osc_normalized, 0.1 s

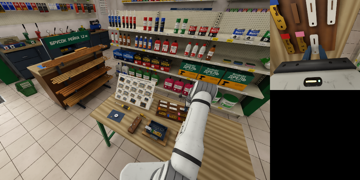R 626 -366 56, 1 -1 -100, 93 -38 1, 25. Base. Camera 9 147 824, 77 -2 -64, -3 -100 0

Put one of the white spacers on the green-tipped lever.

[-0.090, 0.126, 0.032, 0.000, 0.005, -0.019, 0.61, 0.000, 0.000, 0.000]
